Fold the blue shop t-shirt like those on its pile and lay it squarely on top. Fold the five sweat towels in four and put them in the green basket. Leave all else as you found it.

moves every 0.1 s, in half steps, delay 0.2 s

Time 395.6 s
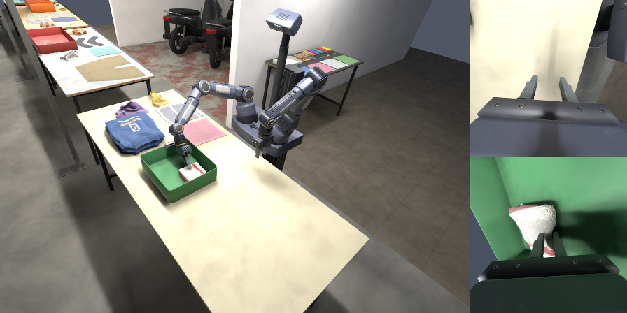C540 R452752522535577447457563564024e461674618 L552725527500600500577500564045e608620556

R503492497
hold
R502498501
hold
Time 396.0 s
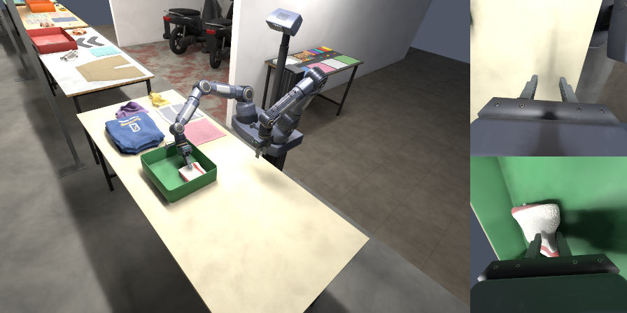C540 R453751521534578448456563564029e462673617 L552725527500600500577500564045e608620556

hold
R502498501
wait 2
R498492506
R495486512
R493482515
R493482515
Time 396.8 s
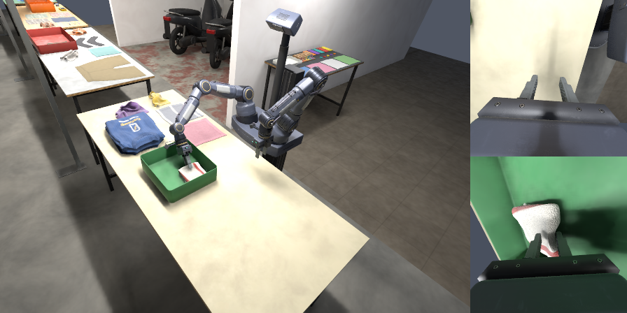C540 R453751521535578448456563565029e462672617 L552725527500600500576500564045e608620556

R493480515
R493478515
R494476513502498501500
R497474510506496502500
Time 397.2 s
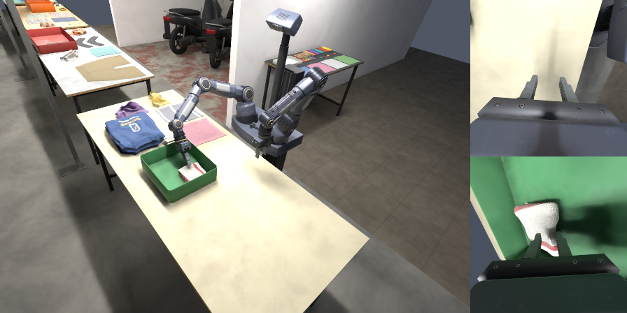C540 R451747524534578448456563564029e462670619 L552725527500600500576500564045e608620556

R498474509509496505500
R499474507508496506500
R499474507508496506500
R499476507506496505500
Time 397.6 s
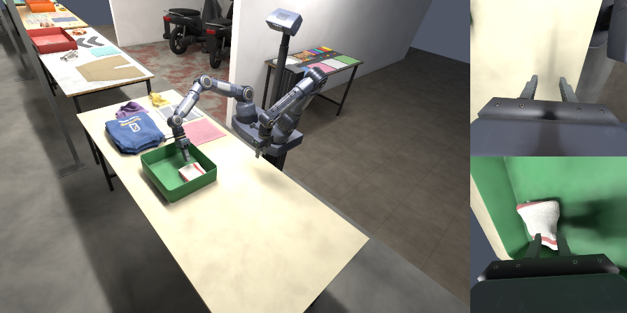C540 R450742526534581452453559566029e463666620 L552725527500600500576500564045e608620556

R498478506506498505500
R498482506505498504500
R500488503503498503500
hold
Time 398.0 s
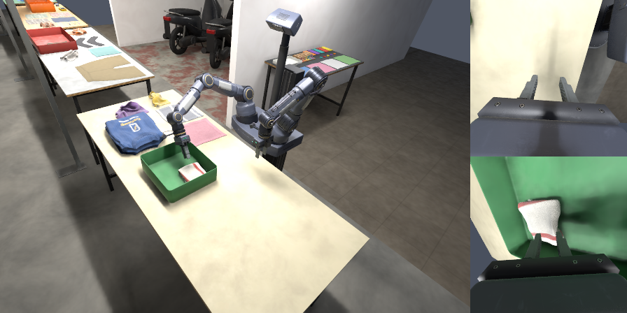C540 R449737527531584457450554568029e466663619 L552725527500600500576500564045e608620556

hold
hold
R502492504502498501500 L495498506
R503484505503496503500 L488500511
R502480507503494503500 L486500514
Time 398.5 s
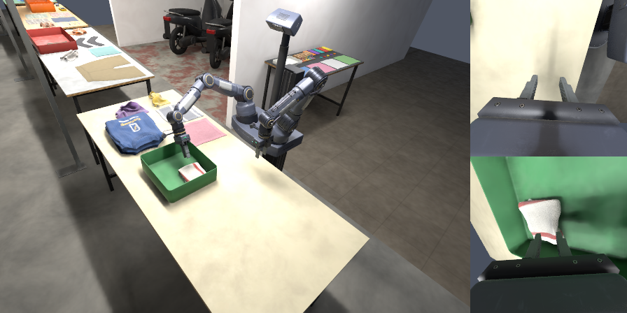C540 R449736527531585458449553568029e466662618 L552725527500600500577500564045e608620556

R502480507503494503500 L486500514
R499478507505494504500 L483500514
R502476507505494504503 L483500514
R504476508505494504500 L482500516
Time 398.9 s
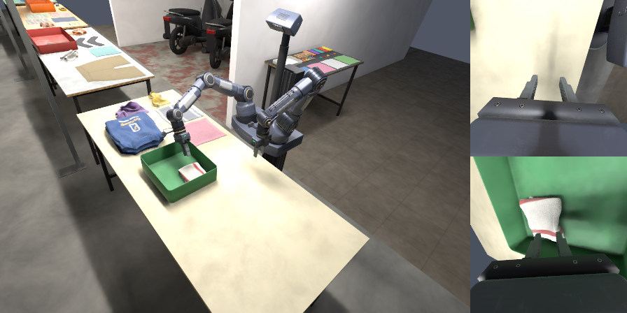C540 R450733528531586461445550567029e467661618 L549725529500600500577500564045e607620555

R504474511503492505500 L480500518
R504474514503492505500 L480500518
R506474515506492505500 L479500519
R506476518506492505500 L479500519
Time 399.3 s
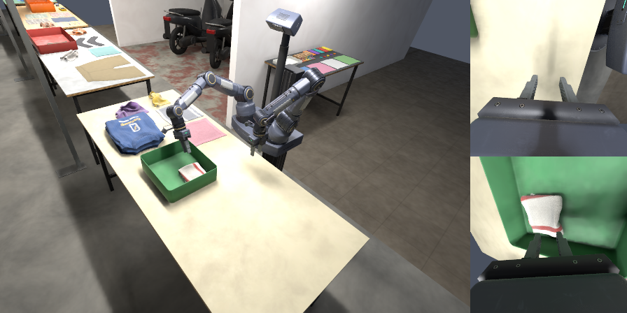C540 R450728529530589465441546566032e469659617 L545726532500600500576500564045e604620554

R506476521506492505500 L479500519
R507476526506492505500 L478502521
R510478529506490505503 L478502521
R512478536505482507500 L476502519
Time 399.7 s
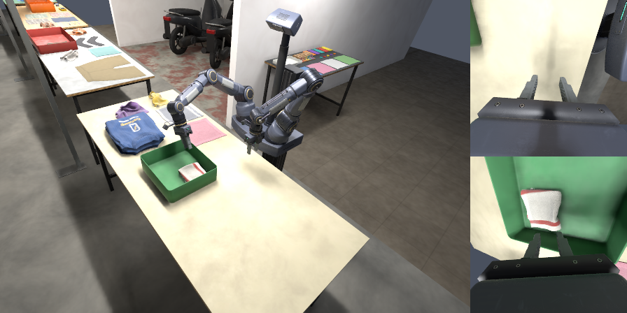C540 R451723533529591471435541564032e471655618 L540726536500600500576500564045e601621552

R515480541505474509500 L476502519
R516484547505470512500 L478502521
R518486551505466512500 L478502521
R518488556505464512500 L478502521
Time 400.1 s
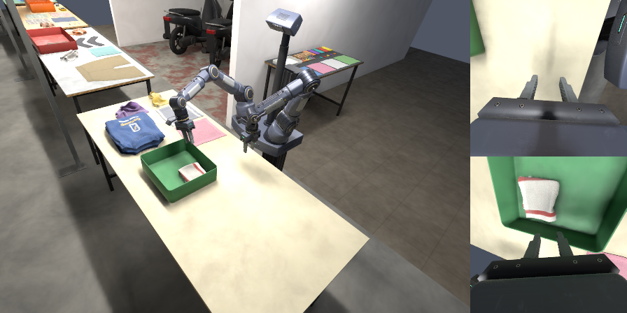C540 R453719540527594478425535557035e473650621 L535727540500600500577500564045e597621550

R520490561507464514500 L478504521
R522492565507464514500 L477504522
R523496563505464512504 L478504521
R522500565505464512500 L478504521
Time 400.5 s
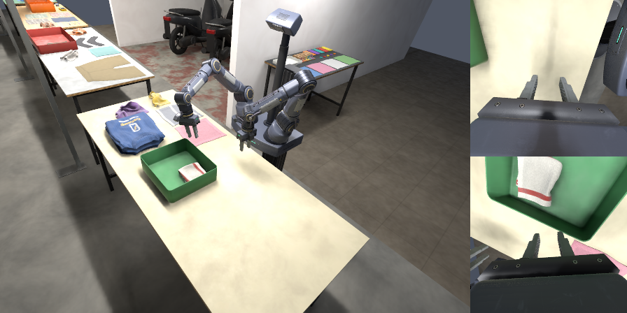C540 R456716551522597488410525537035e476642628 L530727544500600500577500564045e593622548

R522502565504464514500 L481504520
R523506563505466512500 L481504520
R524508562504466511500 L481506520
R523512557501466508500 L480506518
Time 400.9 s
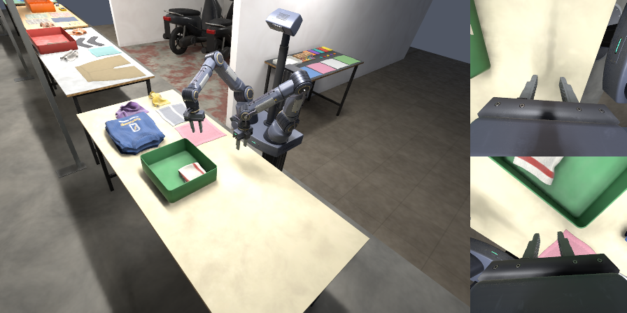C540 R461716565514599496402515512038e479635637 L525729548500600500577500564045e588623547

R522514555501468506500 L482506519
R522518552499470504500 L483504517
R522520549499470504503 L483506517
R522520546499470504500 L484506516
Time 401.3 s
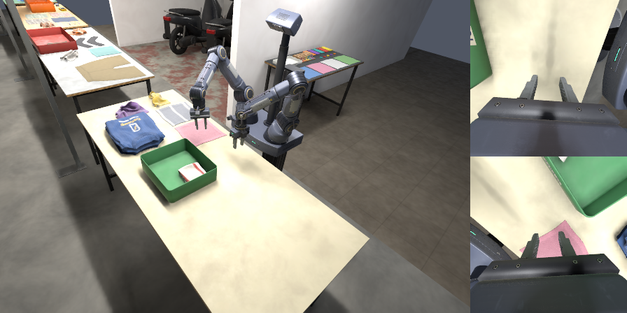C540 R465719577508600500401508487039e483630646 L521730552500600500577500564045e583624546

R520522545499472504500 L484506516
R520522542499474504500 L486504514
R521522541499474504500 L487504515
R518522538500474503500 L489504514
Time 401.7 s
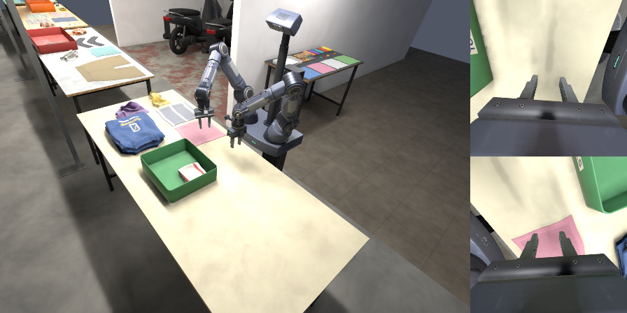C540 R469724587505600500406505466042e485627653 L517731555500600500576500564045e578625546

R518522538500476503500 L489504514
R516520534499478504500 L487504513
R516520531497478503500 L490504512
R514520530499480502500 L491504511
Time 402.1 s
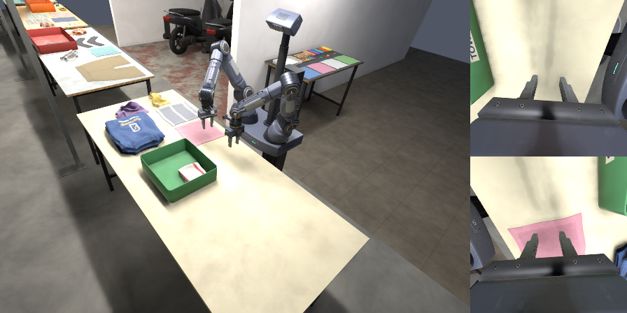C540 R473729595502600501414502449042e487626658 L514733558500600500576500564045e575626546

R512516526500482503500 L492504509
R510510516 L495502506
R505502507
R502498501500500500500
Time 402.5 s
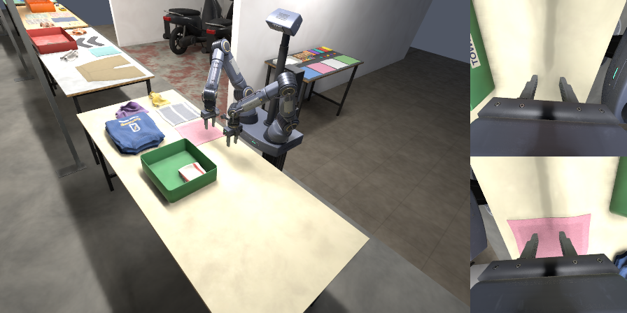C540 R476733601500600500422500437042e488625661 L511734560500600500576500564045e571626547

R502498501
B500499500
B500493500
B500481500
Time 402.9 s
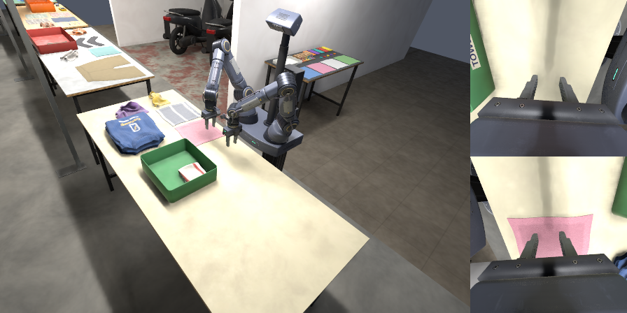C540 R476734602500600500423500436042e488625661 L511734560500600500577500564045e571626547

B500467500
B500455500
B500445500
B500440500
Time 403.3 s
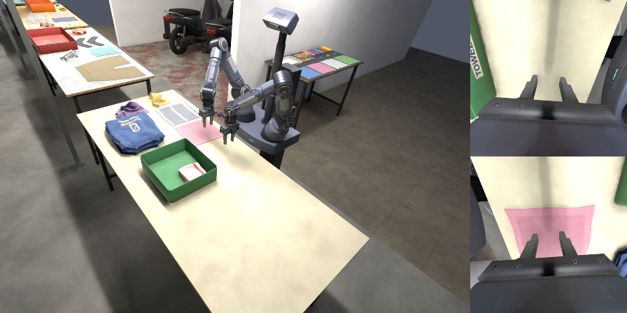C540 R470734609499600500423500436042e483625667 L505734567500600500577500564045e566626552

B500438500
B500438500
B500445499
B500452499
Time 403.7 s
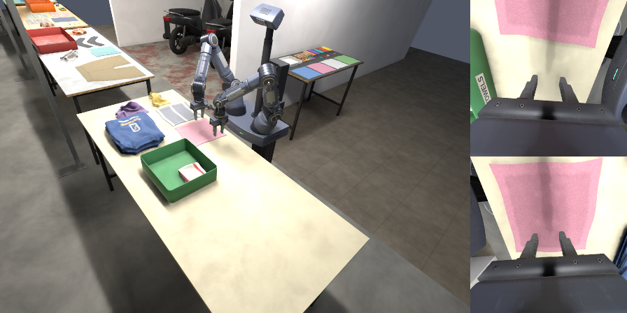C540 R456734626499600500423500436042e467625686 L491734585500600500576500564045e550626571

B500464500
B500476500
B500490500
hold
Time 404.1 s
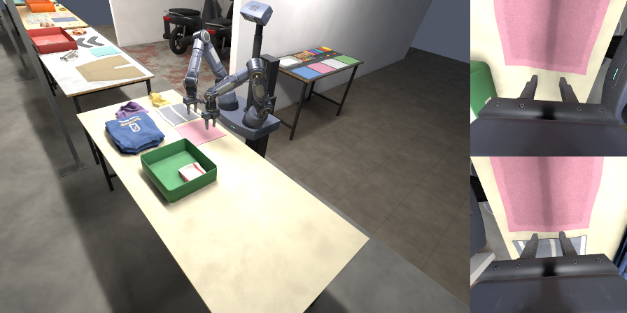C540 R442734643500600500423500436042e454625702 L477734601500600500577500564045e537626587

hold
hold
hold
hold
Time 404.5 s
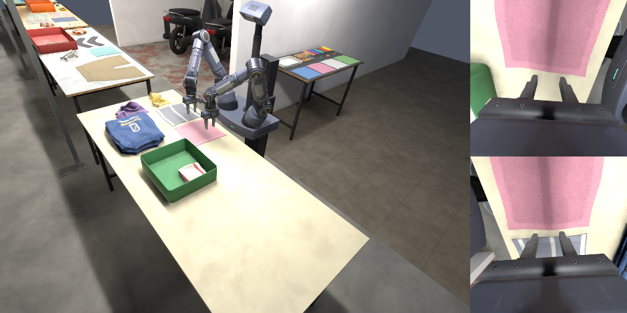C540 R441734644499600500423500436042e452625704 L476734602500600500577500564045e536626589

hold
hold
R502518501 L500518500
R500540503 L498540499
R500554503 L497554497
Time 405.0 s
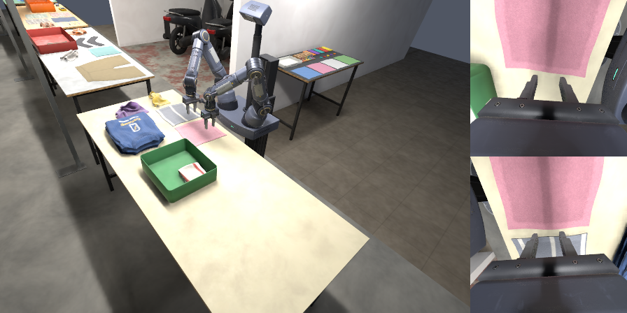C540 R440734645500600500423500436042e452625704 L475734603500600500577500564045e535626589

R500556503 L497556497
R501556506 L497558497
R502554504 L497556497
R500550503500500500500 L498548499
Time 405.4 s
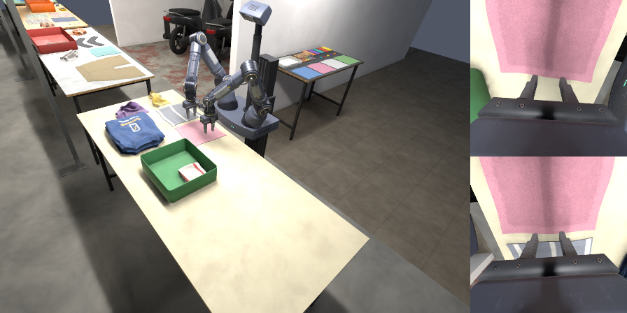C540 R440744645500600500423500436042e447628698 L475744602500600500577500564045e528630587

R500540503 L498538499
R500528503 L500528500
R502518501 L500520500
R503510500 L502510501
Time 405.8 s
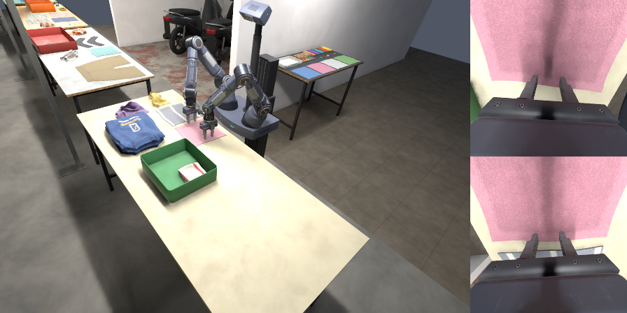C540 R440754646500600500423500436042e442633691 L474754602500600500577500564045e520635586

L503506500
hold
R502504501
hold
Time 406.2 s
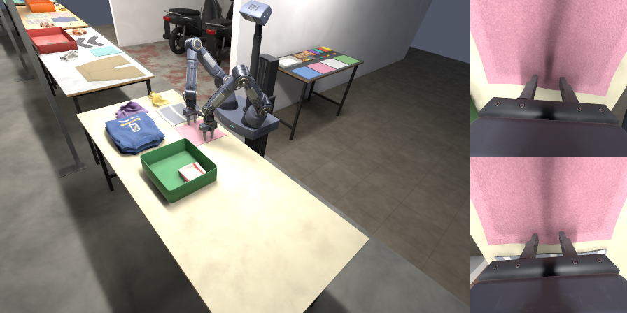C540 R440757646500600500423500436042e441634689 L474757601500600500577500564044e518636586

hold
R502504501500500500497 L502504501500500500495
hold
hold
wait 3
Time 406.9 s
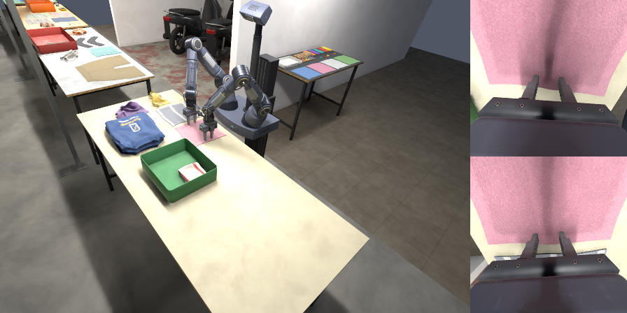C540 R440757646499600500423500436040e441634690 L474757601500600500577500564040e518636586

R502504501500500500496 L503506500500500500496
hold
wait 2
R502504501501500498495 L503506500500500500496
hold
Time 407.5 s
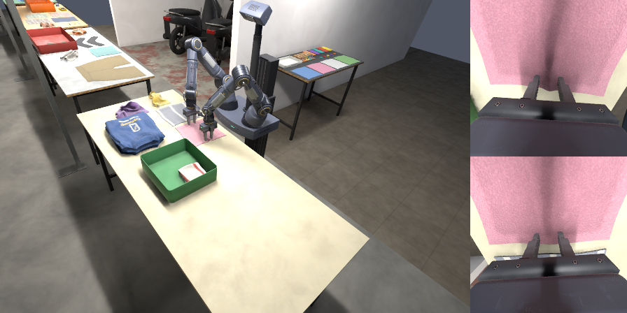C540 R440757646499600500423499436036e442634690 L473757601500600500577500564037e518636586

R502504501500500500500
hold
R502504501500500500497 L504506501500500500495
hold
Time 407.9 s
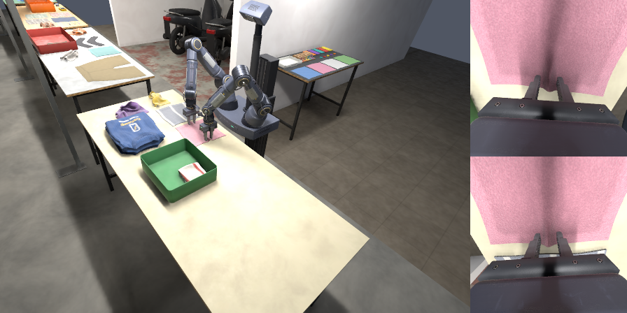C540 R440757645500600500423500436032e441634690 L473757601500600500577500564033e518636586

hold
hold
R503506503500500500495 L503506500500500500497
L503506500500500500497
hold
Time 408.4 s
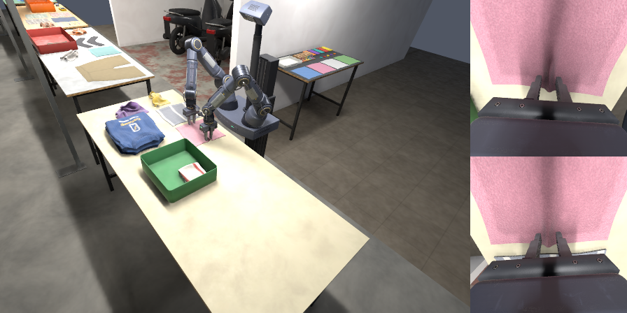C540 R440757645500600500423500436029e441634690 L474757602500600500577500564029e518636586

hold
R503504503501500498496 L503506500500500500495
hold
hold
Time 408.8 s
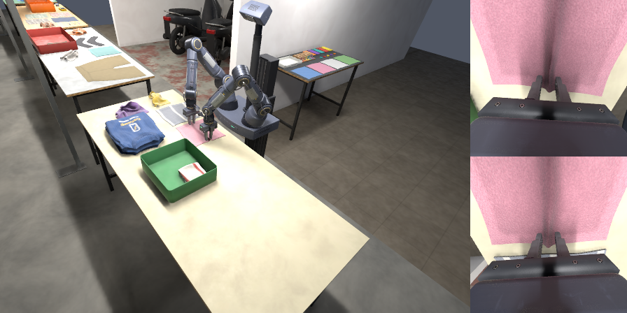C540 R440757645500600500423499436021e441634690 L474757602500600500577500564022e518636586

hold
R502506501500500500496 L503506500498500499496
hold
hold
hold
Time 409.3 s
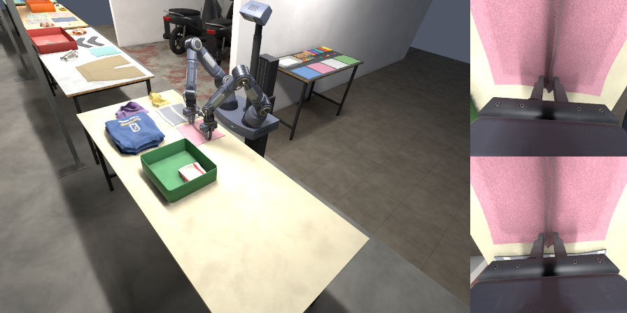C540 R440757645500600500423500436018e441634690 L474757601500600500577500564018e518636586

R502504501500500500496 L503506500500500500495
hold
hold
hold
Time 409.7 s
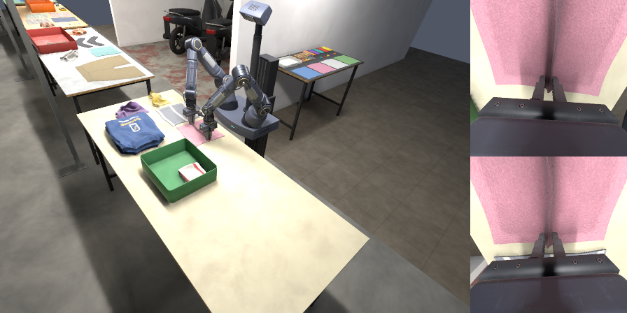C540 R440757645500600500423499436014e441634690 L474757601500600500577500564014e518636586

R503506503501500498496 L503506500500500500496
hold
hold
hold
R503506503500500500497 L503506500500500500497
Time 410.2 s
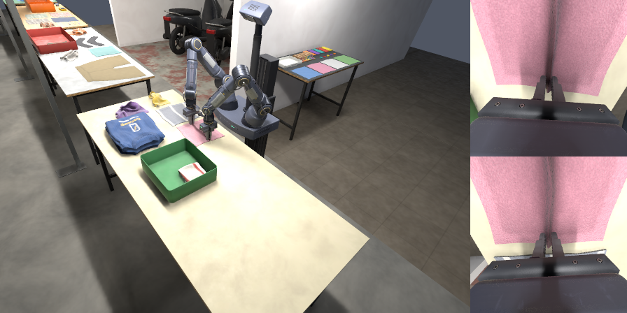C540 R440757645500600500423500436011e441634690 L474757601500600500577500564011e518636586

hold
hold
hold
R502506501501500498497 L503506500500498500497
L503506500500498500504
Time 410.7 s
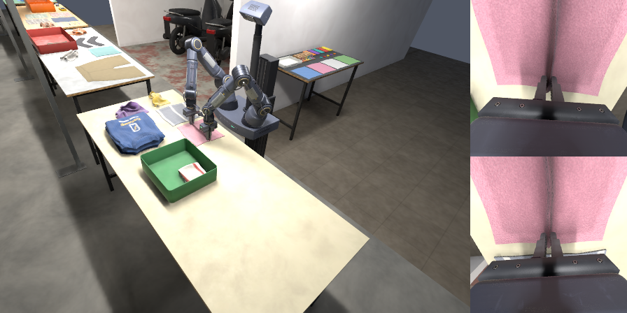C540 R440757645500600500423499436008e441634690 L474757601500600500577500564008e518636586

L503506500500500500500
hold
L503506500500500500490
R502506501500500500490
hold
